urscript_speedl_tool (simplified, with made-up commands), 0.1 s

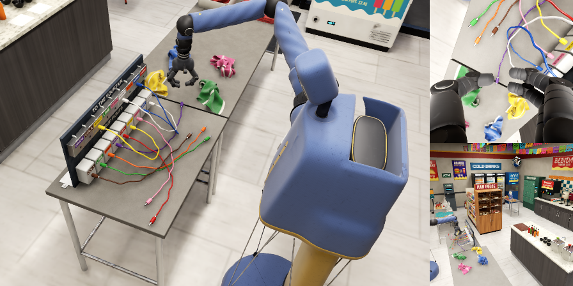R -71 1269 1681, -1 100 1, -99 -1 -13, 24, tips 0 -24 159, 15 23 160, -15 23 160. Base. Camera 1547, 5 71 71, 100 -8 0

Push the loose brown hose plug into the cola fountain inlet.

speedl(in_tool([0.013, -0.181, 0.146, 0.00, 0.00, 1.22]), a=5)
rq_move(214)
set_thumb([0.000, 0.000, 0.000])
set_index([0.000, 0.000, 0.000])
set_middle([0.000, 0.000, 0.000])
set_base([0.000, 0.000, 0.00])
